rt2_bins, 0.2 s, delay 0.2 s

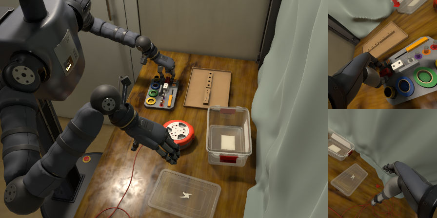R 490 -312 383, 0 0 -100, 100 0 0, 96, tips 15 -12 123, 21 106 124, 4 106 125, -13 107 122, -28 104 102. L 389 386 39, 4 0 -100, -100 -4 -4, 11, tips 15 -28 124, 16 -64 125, 7 -45 62, -10 -43 56, -22 -42 50. Base. Camera 646 -854 1123, -16 68 -72, 98 19 -4

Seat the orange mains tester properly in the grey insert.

0 128 128 128 128 128 128 0 128 128 128 128 128 128 128 128 128 128 128 128 128 128 128 128 128 134 128 128 128 212 128 128 128 127 127 128 128 129 133 128 129 131 128 129 130 128 128 128
